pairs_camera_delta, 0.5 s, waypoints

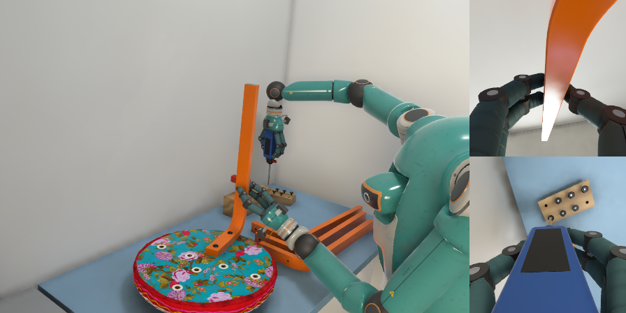R 136 -16 1682, -6 94 33, 66 29 -69, 36, tips 0 -25 145, 12 28 146, -12 28 146. L 27 91 1244, -72 -65 23, -46 20 -86, 13, tips 0 21 144, 12 -8 147, -12 -9 145. Base. Camera 663, 7 -95 -30

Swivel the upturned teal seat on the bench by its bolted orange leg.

R: position x=+0 y=-1 z=-1 grip=-15 thumb thumb_x=+0 thumb_y=+29 thumb_z=-13 index index_x=+0 index_y=-23 index_z=-7 middle middle_x=+0 middle_y=-24 middle_z=-8 | L: position x=-8 y=+1 z=-3 rotation rx=-0.1 ry=-0.7 rz=-0.4 grip=-13 thumb thumb_x=+0 thumb_y=-7 thumb_z=-2 index index_x=+0 index_y=+6 index_z=-2 middle middle_x=+0 middle_y=+6 middle_z=-2 | base forward=+0 left=+0 turn_left=+0.0
